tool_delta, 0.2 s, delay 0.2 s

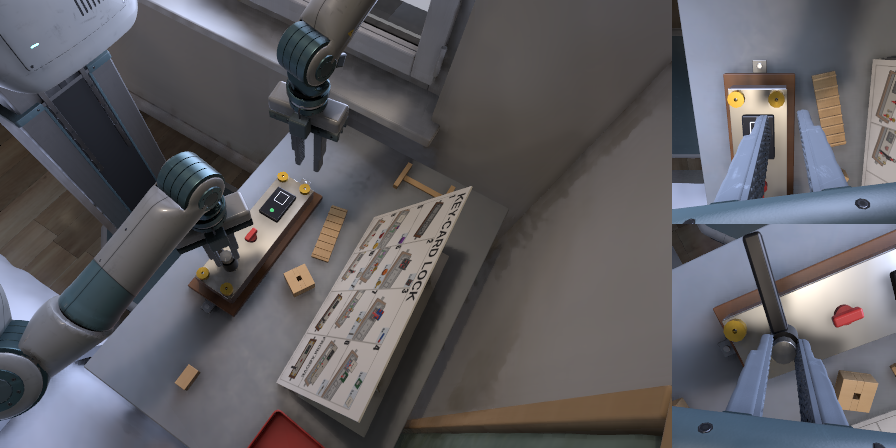R -178 752 309, 0 100 0, 89 1 46, 23. L -20 676 486, 0 100 0, 92 0 -40, 28. Base. Camera 852, 5 89 45, 100 -5 0

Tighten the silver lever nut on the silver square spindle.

R501501500500501570491 L500500500 B500500500
